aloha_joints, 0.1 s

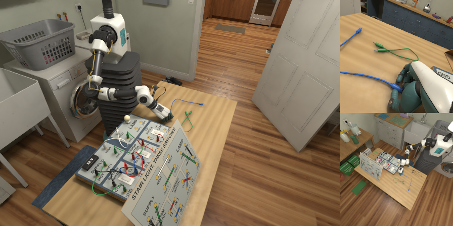R joints -5 51 108 44 -55 39, 462 -411 1, 10 30 -95, 96 -29 1, 9, tips 18 29 107, 18 65 108, 7 43 74, -10 41 64, -21 39 59. Torso joints 367. Base. Camera 609 -1263 830, -11 73 -67, 99 17 3
[-0.080, 0.884, 1.880, 0.762, -0.957, 0.674, 0.10, 0.018, 0.029, 0.107, 0.018, 0.065, 0.108, 0.007, 0.043, 0.074, -0.010, 0.041, 0.064, -0.021, 0.039, 0.059, 0.367, 0.000, 0.000, 0.000]

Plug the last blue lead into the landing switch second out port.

[-0.071, 0.906, 1.911, 0.752, -0.997, 0.700, 0.10, 0.018, 0.029, 0.106, 0.017, 0.064, 0.108, 0.007, 0.043, 0.074, -0.010, 0.041, 0.065, -0.021, 0.039, 0.059, 0.367, 0.000, 0.000, 0.001]
